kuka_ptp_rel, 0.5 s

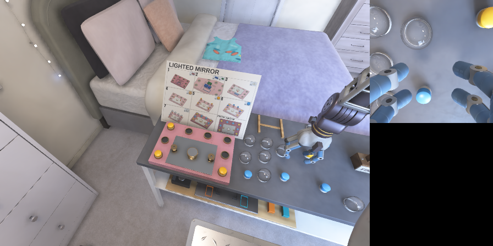R joints 15 40 121 1 19 75, 687 -121 87, 0 1 -100, -3 -100 -1, 50, tips 18 -33 146, 18 33 146, -18 33 146, -18 -33 146. Torso joints 485. Base. Camera 247 211 672, 62 18 -76, 28 -96 0

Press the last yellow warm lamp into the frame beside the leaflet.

PTP_REL {A1 6.89, A2 6.34, A3 -13.57, A4 -0.41, A5 7.01, A6 -7.51}
GRIP(50.4)
